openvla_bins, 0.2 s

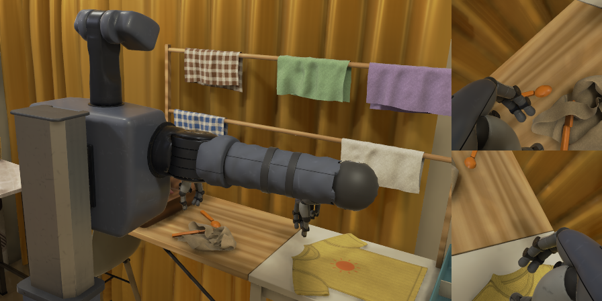R 222 226 1288, -4 96 28, -12 -28 95, 34, tips 15 22 124, 23 71 125, 6 71 125, -10 40 66, -21 39 60. L -114 172 1429, -3 96 27, -61 20 -77, 36, tips 15 -21 124, 24 -72 125, 6 -72 125, -10 -41 66, -22 -39 59. Base. Camera 680, 4 -96 -28

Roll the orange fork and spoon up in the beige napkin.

128 128 128 128 128 128 89 128 128 128 128 128 128 128 128 128 128 128 128 128 128 128 111 124 139 129 110 124 94 128 128 128 128 128 128 128 128 128 128 128 128 128 128 128 128 128 128
